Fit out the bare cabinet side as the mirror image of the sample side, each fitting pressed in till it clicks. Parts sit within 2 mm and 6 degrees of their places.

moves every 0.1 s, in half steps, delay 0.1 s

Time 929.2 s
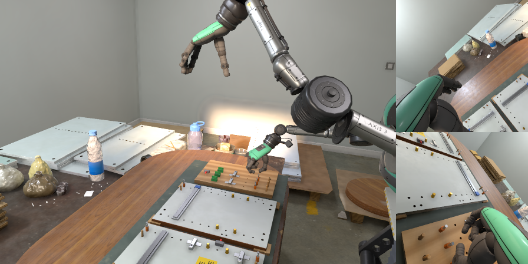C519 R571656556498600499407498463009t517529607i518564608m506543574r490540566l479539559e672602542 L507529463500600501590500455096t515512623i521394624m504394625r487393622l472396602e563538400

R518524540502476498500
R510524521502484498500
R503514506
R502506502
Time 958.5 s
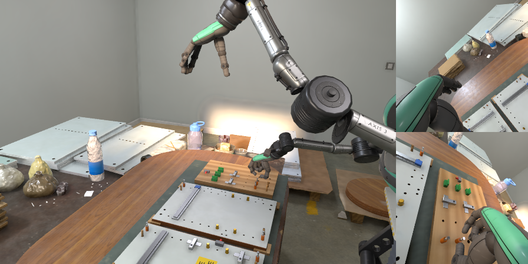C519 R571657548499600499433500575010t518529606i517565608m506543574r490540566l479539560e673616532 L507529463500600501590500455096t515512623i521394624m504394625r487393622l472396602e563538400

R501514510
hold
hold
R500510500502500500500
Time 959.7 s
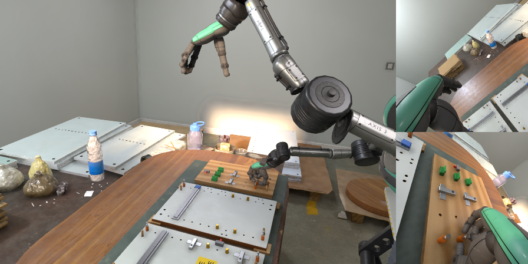C519 R572668553500600501437499578010t518529606i517565608m506543574r490540566l479539560e673618529 L507529463500600501590500455096t515512623i521394624m504394625r487393622l472396602e563538400

Ri501497500
Rt500502500i501495500
Rt500503500i501495500
Rt500504500i500495500
Ri500495500
Rt500503500i501495500
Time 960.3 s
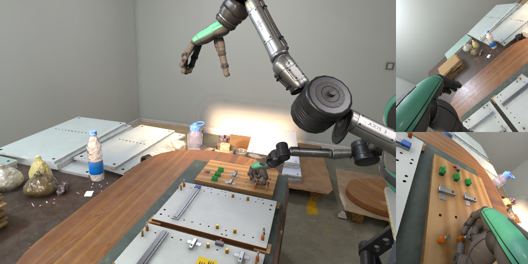C519 R572668553500600501437499578003t518532606i518559608m506543574r490540566l479539560e673618529 L507529463500600501590500455096t515512623i521394624m504394625r487393622l472396602e563538400

Rt500503500i501494499
Rt500500499i500498498l500500499
Rt500502498i500497497m500500497r500500497l500500498
Rl501500497
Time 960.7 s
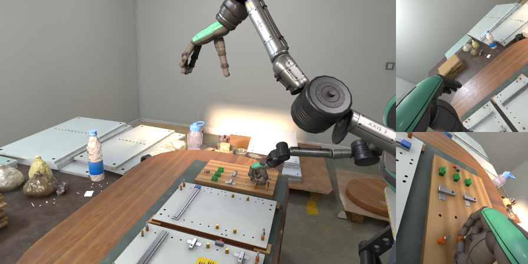C519 R572668553500600501437499578001t518533607i519556609m506543574r490540566l479539560e673618529 L507529463500600501590500455096t515512623i521394624m504394625r487393622l472396602e563538400

Rt501504498i501496498m500500497r500500497
Rm500500497r500500497l501501497
Rt500503499m500500497
Rm500500497r500500497l500500498
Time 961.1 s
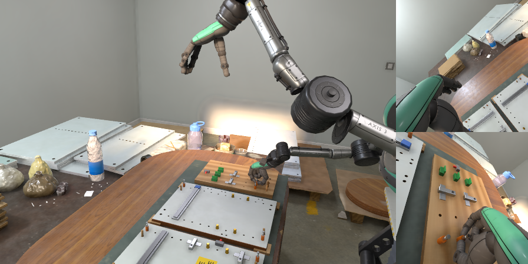C519 R572668553500600501437499578000t518534606i519556608m506543571r490540562l479539556e673618529 L507529463500600501590500455096t515512623i521394624m504394625r487393622l472396602e563538400

Rm500500497r500501497l500500498
hold
R500494500m500500497l500501499
R500484500
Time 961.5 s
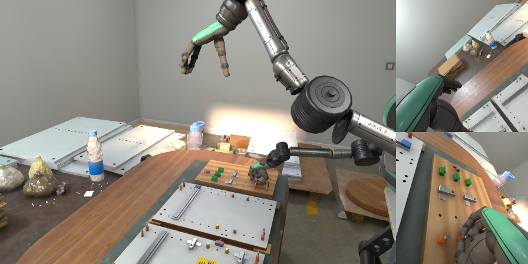C519 R572668553500600501437499578000t518534606i519556608m507543567r490541559l479540553e673618530 L507529463500600501590500455096t515512623i521394624m504394625r487393622l472396602e563538400

R500464500m500501498r500501499l500501499
R500444500
R504434482
R509434453502500502500
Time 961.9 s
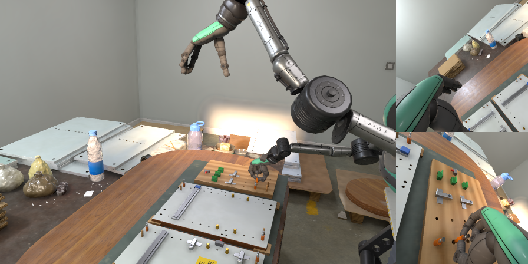C519 R572662553500600501437499577001t518534606i519556608m507544564r490541558l478541553e673617531 L507529463500600501590500455096t515512623i521394624m504394625r487393622l472396602e563538400

R514448423e510500501
R516464405502500502500
R517482397502500502500
R517496391502498502500
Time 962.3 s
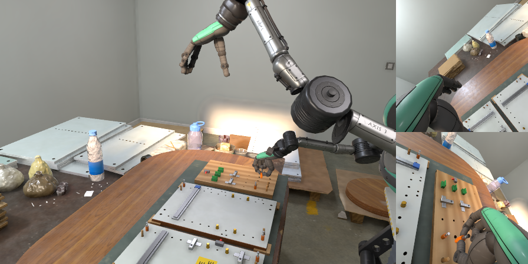C519 R574651537498600503437497577001t518534606i519556608m507544564r490542558l478541552e675618530 L507529463500600501590500455096t515512623i521394624m504394625r487393622l472396602e563538400

R517512393502498502500
R517524399502500502500
R515540417502500502500
R510552447
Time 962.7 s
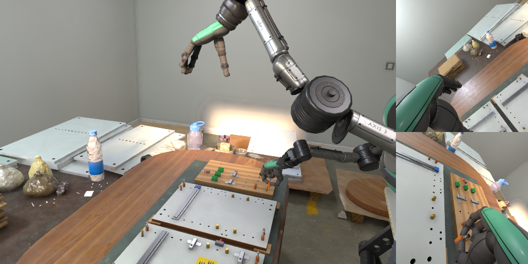C519 R578654517496600504437494577001t518534606i519556608m506544564r490542558l478541552e675624523 L507529463500600501590500455096t515512623i521394624m504394625r487393622l472396602e563538400

R505552474502500500500
R503542490
R500526498
hold
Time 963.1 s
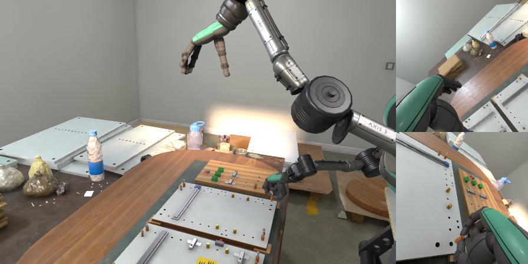C519 R579663511496600505437493577001t518534606i519556608m506544564r490542558l478541552e676625520 L507529463500600501590500455096t515512623i521394624m504394625r487393622l472396602e563538400

hold
hold
R502504500498500498500
R500508500496500496500e493498505
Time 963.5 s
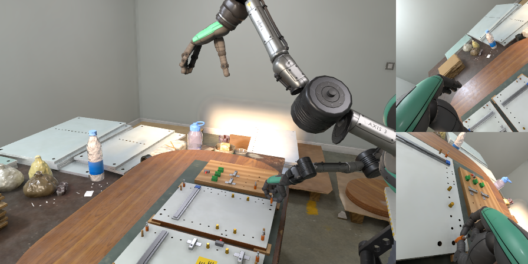C519 R579664512496600505437493577001t518534606i519556608m507544564r490542558l478541552e676626520 L507529463500600501590500455096t515512623i521394624m504394625r487393622l472396602e563538400

R500510500
R500508500
R500508500
R500508500
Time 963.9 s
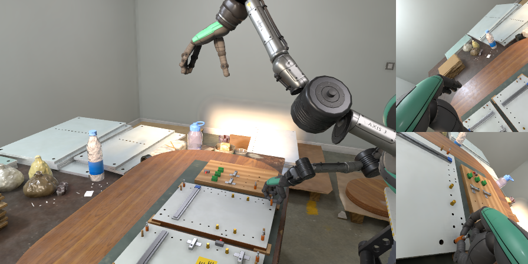C519 R579666512498600503437496577001t518534606i519556608m507544564r490542558l478541552e676626520 L507529463500600501590500455096t515512623i521394624m504394625r487393622l472396602e563538400

R500510498
R500510498
R500508500
hold
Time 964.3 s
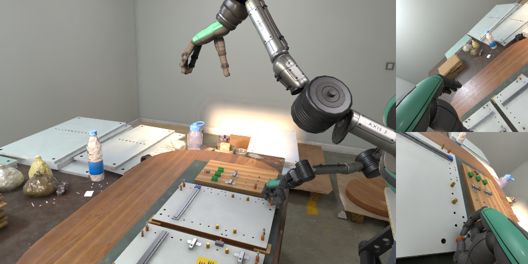C519 R579668511498600503437496577001t518534606i519556608m507544564r490542558l478541552e676626520 L507529463500600501590500455096t515512623i521394624m504394625r487393622l472396602e563538400

hold
hold
Rt500501499i500498499
Rt500500499i500499500
Rt500499500i500501500
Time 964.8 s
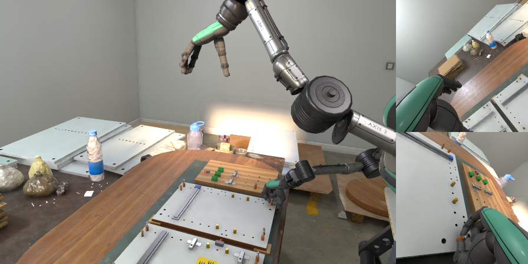C519 R579669511498600503437496577001t518534606i519557608m507544564r490542558l478541552e676626520 L507529463500600501590500455096t515512623i521394624m504394625r487393622l472396602e563538400

Rt500498500i500502499
Rt500497500i500502499
Rt500497500i500503500
Rt500496500i499506500m500499504r500500502l500499502
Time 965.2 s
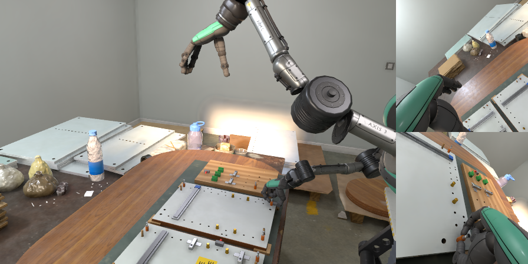C519 R579669511498600503437496577005t518531606i519559608m507544564r490542558l478541552e676626520 L507529463500600501590500455096t515512623i521394624m504394625r487393622l472396602e563538400

Rt500498501m500500506r500500504l501498503
Rm500499507r500499503l501499505
Rm500500506
R500490500r500500502l500500503
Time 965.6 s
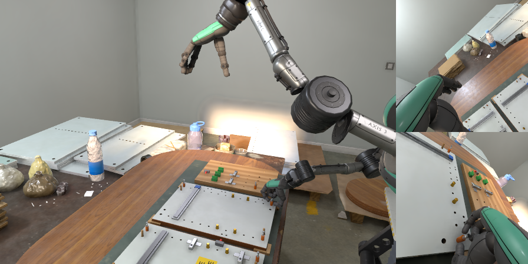C519 R579669511498600503437496577009t518529607i518564608m507543572r490541561l479539557e676626520 L507529463500600501590500455096t515512623i521394624m504394625r487393622l472396602e563538400

R500478500r500500502
R500464500m500500501l500500502
R500458500r500500502
R504464496498500498500
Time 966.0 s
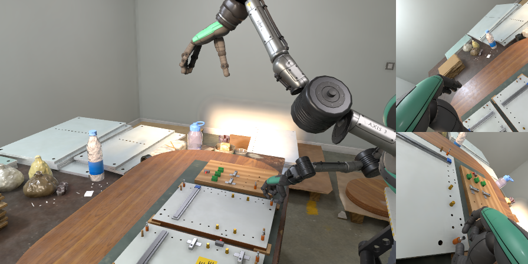C519 R579663511497600503437496577010t518529607i518564608m507543574r490541564l479539559e675625521 L507529463500600501590500455096t515512623i521394624m504394625r487393622l472396602e563538400

R509480489496500498500r500500502
R514494483496502496500
R514498483496502496500r500499501
R509500487496500498500
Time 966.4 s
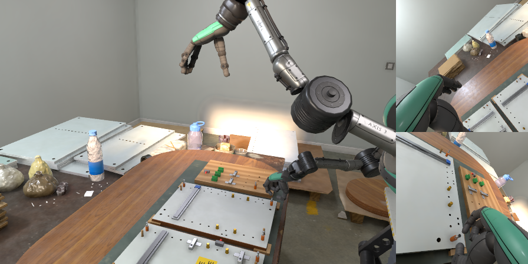C519 R581660509500600502437498578010t518529607i518564608m507543574r490541565l479539560e675625521 L507529463500600501590500455096t515512623i521394624m504394625r487393622l472396602e563538400

R505506492
R502510498
R502512500
R502514502
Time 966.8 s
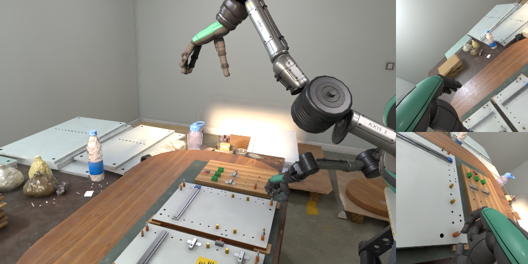C519 R582661508500600500437500578010t518529607i518564608m507543574r490540566l479539560e676626520 L507529463500600501590500455096t515512623i521394624m504394625r487393622l472396602e563538400

R502516500
R504520500
R504524500i499502502
R506526501i499502504
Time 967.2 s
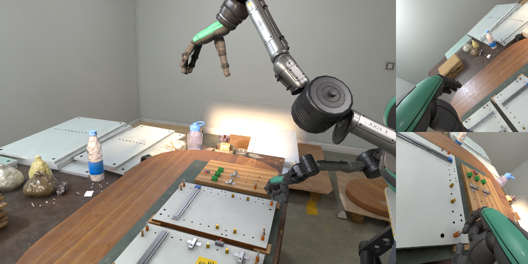C519 R582663508499600501437498578009t518529607i518563604m507543574r490540566l479539560e677626520 L507529463500600501590500455096t515512623i521394624m504394625r487393622l472396602e563538400

R506528499i499503505
R506528499i499504506
Ri498505507
Ri498505508
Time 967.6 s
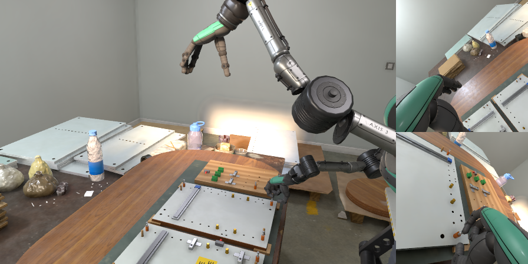C519 R581663508497600501437497578008t518529607i518562604m507543574r490540566l479539560e677626520 L507529463500600501590501455096t515512623i521394624m504394625r487393622l472396602e563538400

Ri498506509
Ri498507509
R506526499i498508509
R504518498e496496504
R502508500i497509509
R500502502
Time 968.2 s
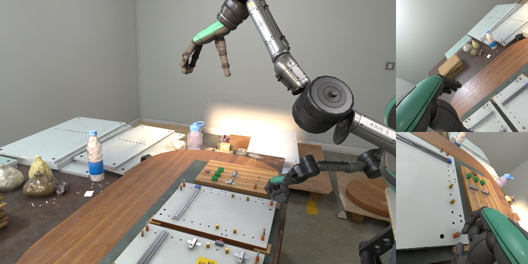C519 R582662508498600501437498578009t518529607i518563607m507543574r490540566l479539560e677625520 L508529463500600501590501455096t515512623i521394624m504394625r487393622l472396602e563538400

R498498502i498509507
R498498504i498509505
R499496506t499501500i498507504
R501490508498494498500i499506502
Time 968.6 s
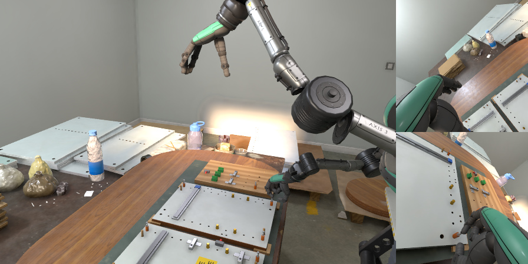C519 R581661508499600500437499577010t518529607i517565612m507543574r490540566l479539560e676625520 L507529463500600501590500456096t515512623i521394624m504394625r487393622l472396602e563538400

R501482512500486498500t500501500i500502500
R501472530500478500500i501495495
R501470546500470500500i501493495
R502474559498466500500i501495496
